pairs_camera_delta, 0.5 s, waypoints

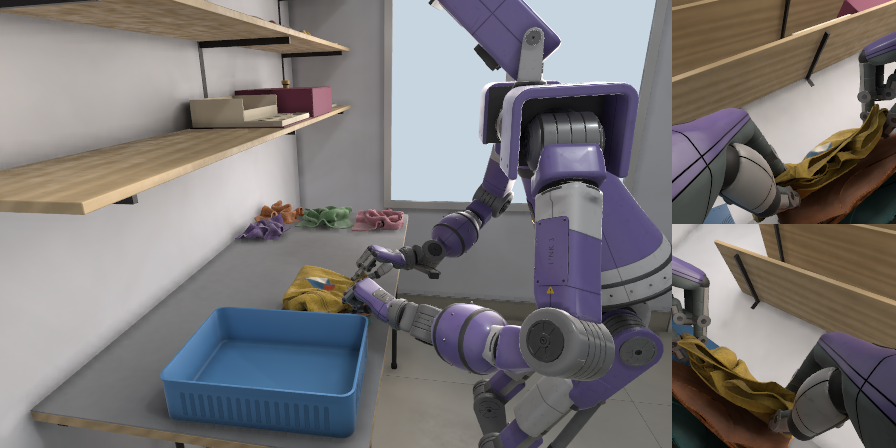R 58 146 1148, -76 65 -1, -60 -70 -40, 0, tips 15 37 125, 16 55 126, 6 45 63, -10 44 55. L 29 190 1020, -61 42 67, 49 87 -10, 0, tips 15 -37 125, 17 -54 126, 6 -45 63, -10 -43 56. Base. Camera 569, -3 -95 -32

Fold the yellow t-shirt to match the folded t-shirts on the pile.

R: position x=-2 y=-4 z=-3 grip=+2 thumb thumb_x=+0 thumb_y=-3 thumb_z=-1 index index_x=+0 index_y=+5 index_z=-2 middle middle_x=+0 middle_y=-1 middle_z=+10 ring ring_x=+0 ring_y=-3 ring_z=+10 | L: position x=-1 y=-6 z=+0 rotation rx=-0.1 ry=+0.0 rz=+0.0 grip=+2 thumb thumb_x=+0 thumb_y=+2 thumb_z=-1 index index_x=-1 index_y=-6 index_z=-1 middle middle_x=+0 middle_y=+2 middle_z=+11 ring ring_x=+0 ring_y=+2 ring_z=+10 | base forward=+0 left=+0 turn_left=+0.0
